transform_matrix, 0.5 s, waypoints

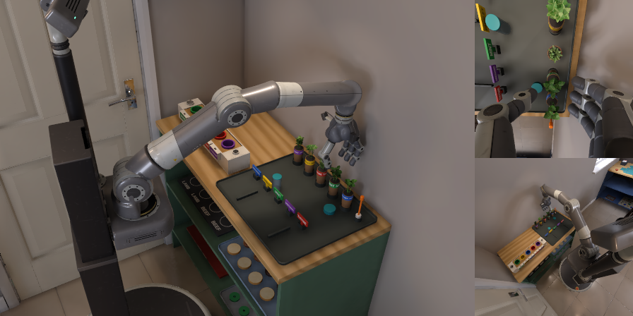R 774 -40 178, 2 0 -100, 99 17 2, 62, tips 0 -44 176, 30 41 178, 0 41 178, -30 41 178. Base. Camera -47 -1231 1309, 27 73 -62, 94 -35 0
matrix: -0.166 0.986 0.022 0.774 0.986 0.166 0.001 -0.040 -0.002 0.022 -1.000 0.178; gripper: 0.062; thumb: 0.000 -0.044 0.176; index: 0.030 0.041 0.178; middle: 0.000 0.041 0.178; ring: -0.030 0.041 0.178
base: 0.000 0.000 0.000

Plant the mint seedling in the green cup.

matrix: -0.166 0.986 0.031 0.775 0.986 0.166 0.004 -0.042 -0.001 0.031 -1.000 0.082; thumb: 0.000 -0.044 0.175; middle: 0.000 0.042 0.178
